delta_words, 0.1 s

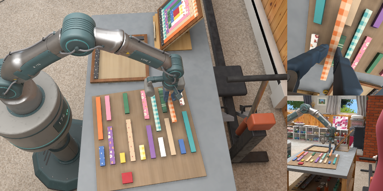R 70 1104 591, -6 100 -2, -99 -6 -15, 20. Base. Camera 1163, -3 88 48, 100 4 0

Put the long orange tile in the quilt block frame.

R left 27 up 4 away 47 cw 1 close 6 B500500500
